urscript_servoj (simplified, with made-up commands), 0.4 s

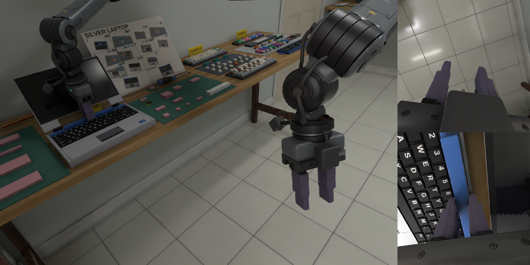R joints 77 41 -101 53 -68 4 -62, 573 -433 38, 0 0 -100, -26 -97 0, 19. L joints 65 30 -67 53 -75 -39 149, 647 333 69, 21 22 -95, 72 -69 0, 41. Torso joints 453. Base. Camera 1020 337 446, -69 -47 -55, -51 86 -8
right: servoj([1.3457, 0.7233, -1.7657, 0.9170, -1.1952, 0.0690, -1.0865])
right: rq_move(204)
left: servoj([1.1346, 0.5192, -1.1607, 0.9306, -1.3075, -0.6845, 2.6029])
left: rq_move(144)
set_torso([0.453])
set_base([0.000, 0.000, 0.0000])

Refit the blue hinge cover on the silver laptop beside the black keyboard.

right: servoj([1.3174, 0.7233, -1.7648, 0.9217, -1.1689, 0.0608, -1.0779])
right: rq_move(228)
left: servoj([1.1324, 0.5257, -1.1596, 0.9403, -1.3125, -0.6854, 2.6076])
set_base([0.000, 0.000, 0.0004])
